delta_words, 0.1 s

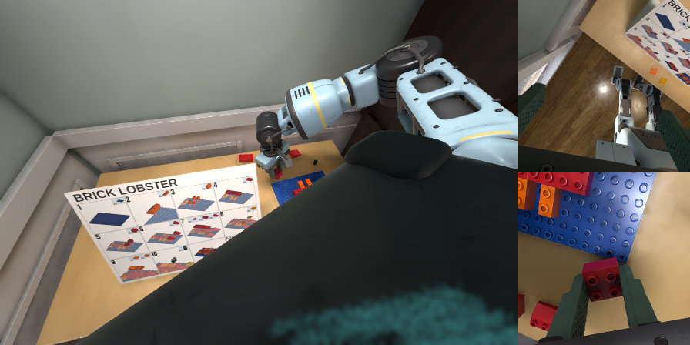R 63 542 395, 18 98 1, -70 13 -70, 30. L -434 -22 -35, 0 100 0, 82 0 58, 110. Base. Head -35 54. Camera 611, 0 81 59, 100 0 0

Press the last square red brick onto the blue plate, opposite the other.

R right 29 up 1 near 15 cw 17 tipright 2 close 30 L right 0 B500500500
